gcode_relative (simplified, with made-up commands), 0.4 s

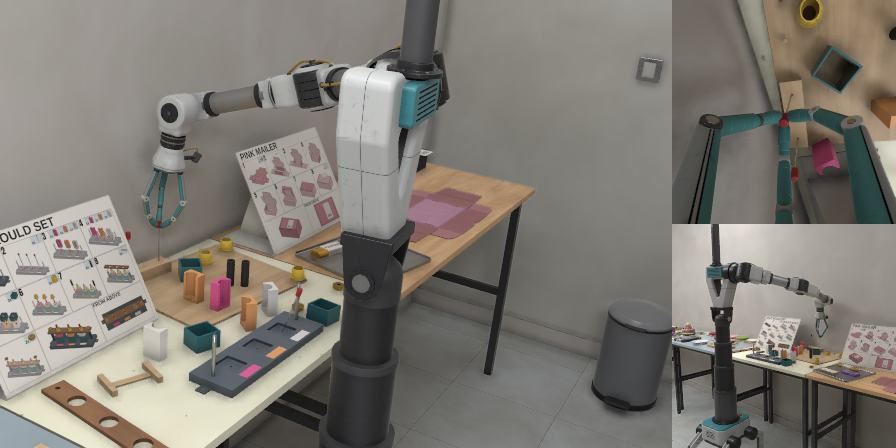R 694 -391 941, 13 5 -99, -61 79 -4, 7, tips 0 -9 199, 9 5 199, -8 5 199. Base. Camera -386 1265 1705, 32 -88 -35, -92 -38 9

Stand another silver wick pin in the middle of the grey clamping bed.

G91 G1 X-13.9 Y8.0 Z41.8 A0.0 B0.0 C0.0 S0.0
M100 (thumb) 0.0 -1.5 0.2
